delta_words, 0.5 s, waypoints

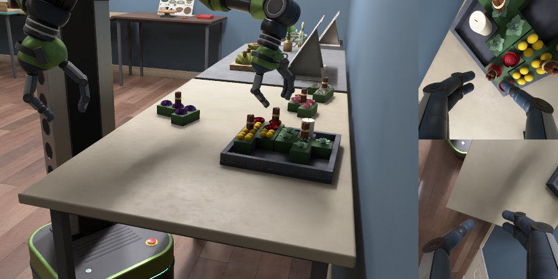R -285 258 824, 27 96 6, 92 -28 29, 49, tips 0 -33 145, 12 32 147, -12 32 147. L 194 310 1142, 29 95 11, -88 31 -37, 46, tips 0 31 145, 12 -31 146, -12 -32 146. Base. Camera 435, 1 36 93, 100 -3 0

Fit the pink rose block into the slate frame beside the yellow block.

R right 0 open 1t500499500i500500500m500501500 L up 53 tipaway 0 open 4t500502500i500499500m500499501 B500500500
